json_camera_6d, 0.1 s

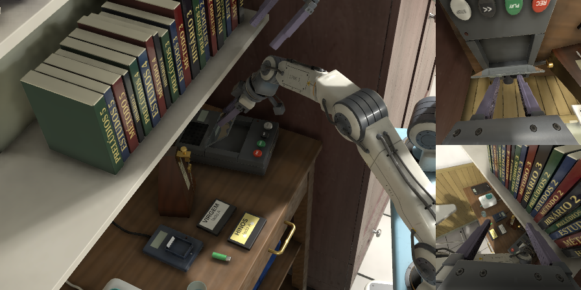R 100 -237 1229, -64 71 29, -42 -64 64, 80. L 18 -79 1609, -52 42 74, -31 72 -63, 38. Camera 1257, -8 -67 -74
{"right": {"position": [0.100, -0.237, 1.229], "rotation": [-0.641, -0.286, -0.712, -0.424, -0.642, 0.639], "gripper": 0.080}, "left": {"position": [0.018, -0.079, 1.609], "rotation": [0.794, 0.558, 0.241, -0.313, 0.715, -0.625], "gripper": 0.038}}

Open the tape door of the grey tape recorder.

{"right": {"position": [0.100, -0.237, 1.229], "rotation": [-0.641, -0.286, -0.712, -0.424, -0.642, 0.639], "gripper": 0.080}, "left": {"position": [0.019, -0.080, 1.606], "rotation": [0.794, 0.558, 0.241, -0.313, 0.715, -0.626], "gripper": 0.038}}
